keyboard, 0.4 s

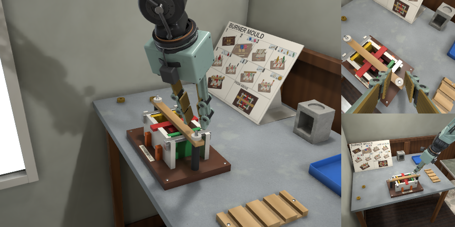R 66 397 768, 22 91 34, 83 0 -55, 38. Base. Camera 571, 0 45 89, 100 0 0

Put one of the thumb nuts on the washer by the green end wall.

> a23 r22 w80 k3 q10 j1 z13
